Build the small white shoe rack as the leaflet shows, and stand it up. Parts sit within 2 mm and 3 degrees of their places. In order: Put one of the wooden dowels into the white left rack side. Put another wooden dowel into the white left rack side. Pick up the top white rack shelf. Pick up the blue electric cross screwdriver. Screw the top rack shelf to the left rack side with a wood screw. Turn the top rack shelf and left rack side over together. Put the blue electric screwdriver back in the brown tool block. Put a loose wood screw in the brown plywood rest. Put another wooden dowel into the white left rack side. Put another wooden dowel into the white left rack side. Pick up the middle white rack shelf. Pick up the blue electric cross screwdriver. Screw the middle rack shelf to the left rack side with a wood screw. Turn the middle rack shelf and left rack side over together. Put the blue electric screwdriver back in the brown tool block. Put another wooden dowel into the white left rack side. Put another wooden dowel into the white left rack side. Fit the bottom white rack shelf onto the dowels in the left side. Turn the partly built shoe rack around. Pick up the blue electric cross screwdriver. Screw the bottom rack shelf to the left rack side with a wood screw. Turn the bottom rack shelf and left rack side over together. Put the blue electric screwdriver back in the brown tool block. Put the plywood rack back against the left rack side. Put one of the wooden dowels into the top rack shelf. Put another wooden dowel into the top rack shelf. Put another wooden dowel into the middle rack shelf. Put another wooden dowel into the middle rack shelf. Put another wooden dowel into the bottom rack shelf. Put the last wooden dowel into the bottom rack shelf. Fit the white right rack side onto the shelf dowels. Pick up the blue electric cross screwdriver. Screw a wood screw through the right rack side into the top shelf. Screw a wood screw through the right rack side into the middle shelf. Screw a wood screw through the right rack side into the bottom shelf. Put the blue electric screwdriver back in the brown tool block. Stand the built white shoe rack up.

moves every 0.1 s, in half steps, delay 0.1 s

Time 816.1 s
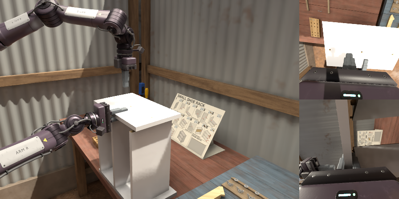C518 R476587467580499559501600500016e391585354 L473567492500600500559500419000e395490495

hold
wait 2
R499490496
hold
hold
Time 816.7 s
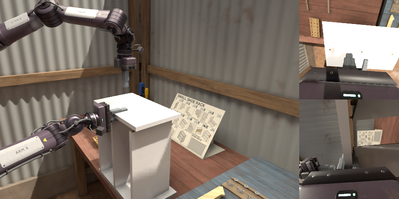C518 R476586466580499559501600501016e391585354 L473567492500600500559500419000e395490495

hold
R495496497
R495498497
R495502497
R496502499
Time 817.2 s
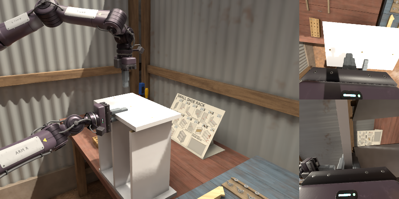C518 R476587466580499559501600501016e391585354 L473567491500600500559500419000e395490495

R496504499
R497504496
R497508496
R497510496502500498500
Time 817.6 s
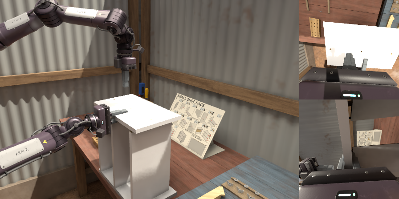C518 R476589466580499559501600501016e391585355 L473567492500600500559500419000e395490495

hold
R495510497
hold
hold
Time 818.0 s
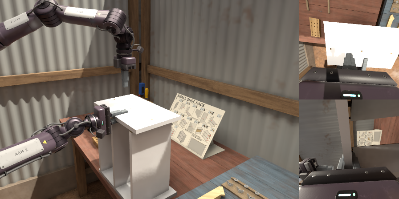C518 R476589466580498559501600501016e391585355 L472567491500600500559500419000e395490495

R495502497
R497498496498500500516
R497496496
hold
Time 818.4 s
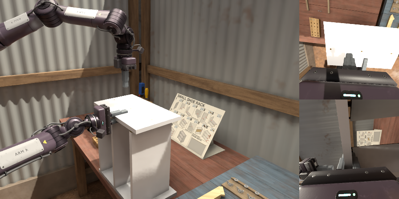C518 R476589466580499559500600501016e391585355 L473567491500600500559500419000e395490495

hold
hold
hold
R493500495
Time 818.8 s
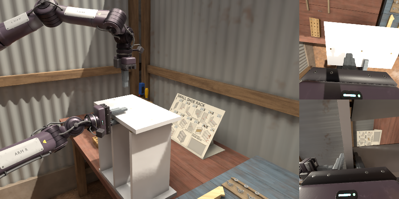C518 R476589466580499559501600501032e391585354 L472567491500600500559500419000e395490495

R469500478e492500475
R442500458e481504452
R428498447e472506441
R430490447e470504446
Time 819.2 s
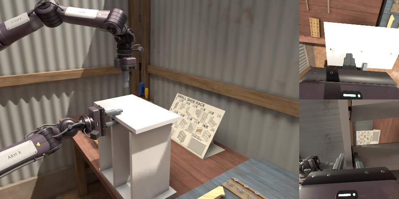C518 R468589460580499559501600500032e386586345 L473567492500600500559500419000e395490495

R454456462e486494459
R479420481502500498500e507486477
R495390495e523482491
R500374500502500500500e532480500
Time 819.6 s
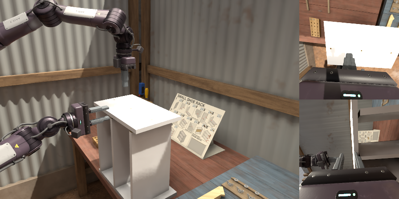C518 R459577453580498560501600501032e386584338 L472567491500600500559500419000e396490495

R498364500e539476507
R496374499e538476513
R494420497
R496472499
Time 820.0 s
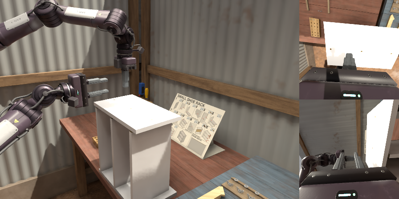C518 R460552453580498560501600502032e392580339 L472567491500600500559500419000e395490495

hold
hold
hold
hold
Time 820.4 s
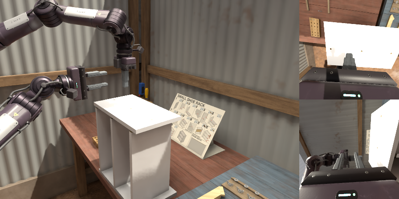C518 R460549453580498560501600502032e393580340 L472567491500600500559500419000e395490495

R496500499
R496502501
hold
hold
hold
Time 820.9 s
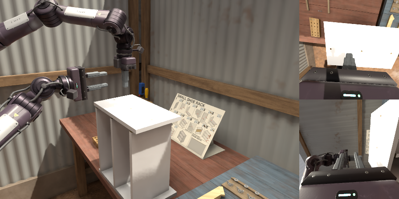C518 R460550454580498560501600502032e393580340 L472567491500600500559500419000e395490495

B501501501
B507502504
B515505508
B523508513
B530511517
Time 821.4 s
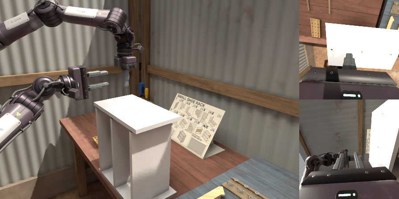C518 R461549456580498561501600502032e397580342 L473566494501600500560500420000e397490497

B536513521
B539515523
B541516525
B542516525
